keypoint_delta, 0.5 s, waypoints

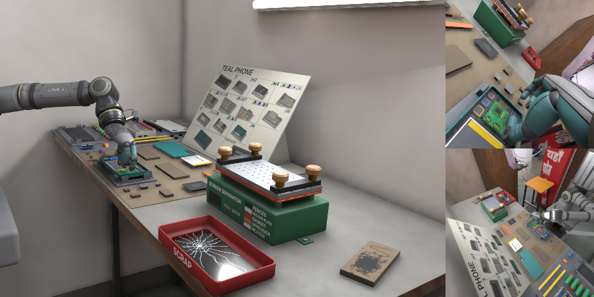R -215 322 937, 8 99 -13, 52 -15 -84, 22, tips 14 15 91, 13 63 92, 6 36 62. Base. Camera 353, 1 26 96, 100 -4 0

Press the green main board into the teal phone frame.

R504517504498500503503499496t500500500i500500500m500500499 B500500500
